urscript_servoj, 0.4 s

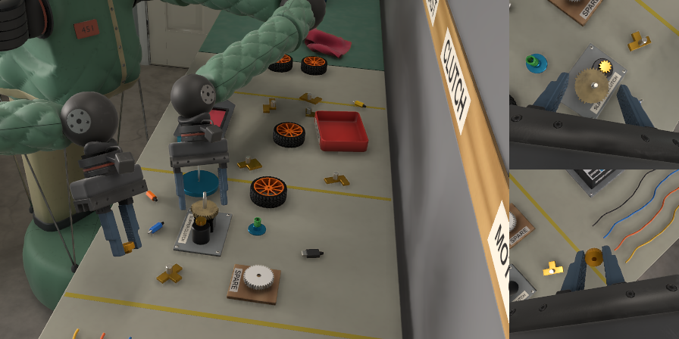R joints 84 68 -73 104 -117 82 -147, 842 -518 988, 52 -18 -84, -2 -98 20, 24. L joints 94 8 -94 93 -112 65 55, 792 -282 911, 42 -33 -85, -60 -80 1, 72. Torso joints 535. Camera 1422 -959 1646, -49 65 -58, 78 62 4
servoj([1.4699, 1.1871, -1.2791, 1.8164, -2.0407, 1.4276, -2.5733]) # right
rq_move(198) # right
servoj([1.6414, 0.1450, -1.6336, 1.6250, -1.9569, 1.1409, 0.9533]) # left
rq_move(88) # left
set_torso([0.535])

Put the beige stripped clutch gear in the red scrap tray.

rq_move(210) # right
servoj([1.6355, 0.1366, -1.6431, 1.6120, -1.9773, 1.1401, 0.9641]) # left
